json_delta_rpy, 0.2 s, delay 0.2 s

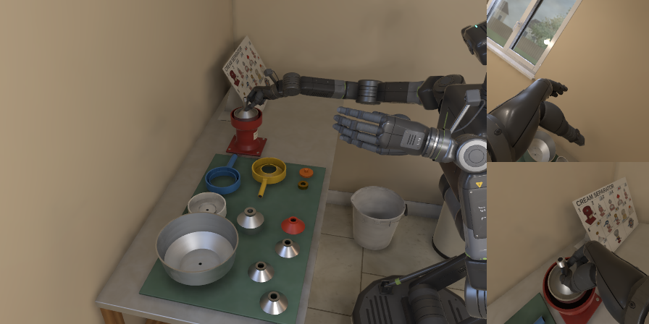R 712 -470 188, 68 25 -69, 35 -94 0, 5, tips 16 33 124, 16 59 125, 6 45 63, -10 43 56, -22 42 51. L 416 309 600, 66 -75 -10, -72 -59 -36, 96, tips 15 12 123, 21 -106 124, 4 -106 125, -13 -107 122, -28 -104 102. Base. Camera 586 1118 1064, 7 -81 -59, -100 -7 -3

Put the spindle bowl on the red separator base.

{"right": {"position": {"x": -0.4, "y": 0.3, "z": -4.2}, "grip": 0.00}, "left": {"position": {"x": -0.5, "y": 0.5, "z": 0.0}}}
